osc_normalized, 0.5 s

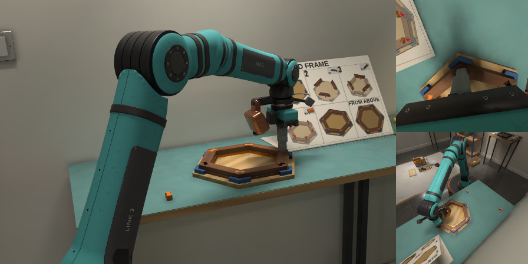R 671 -544 46, 0 0 -100, -97 -23 0, 0. Camera -580 -197 455, 96 -7 -26, -9 -99 -6

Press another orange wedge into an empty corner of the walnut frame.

[0.077, 0.397, 0.135, 0.000, 0.001, 0.067, 0.25]
